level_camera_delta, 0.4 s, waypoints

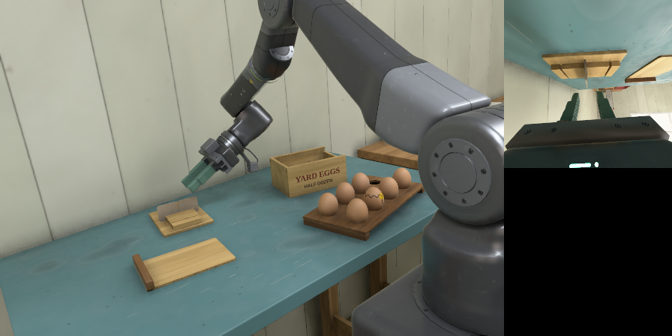R -186 323 939, -76 52 -39, 47 2 -88, 32. Base. Camera 405, -3 30 95, 99 11 0

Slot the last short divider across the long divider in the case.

R462544483497504501500 B500500500
